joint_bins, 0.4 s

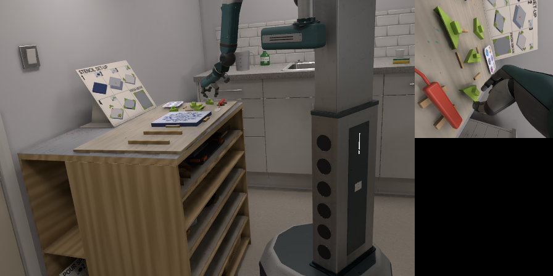R joints -9 65 105 -35 -45, 624 75 906, 34 -38 -86, 73 69 -1, 18, tips 15 23 124, 15 70 125, 7 43 74. Torso joints 842. Base. Camera -869 1216 1227, 77 -57 -28, -61 -79 -9

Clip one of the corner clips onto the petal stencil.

127 131 127 123 121 47 128 129 128 128 127 128 128 128 128 128 128 128 128
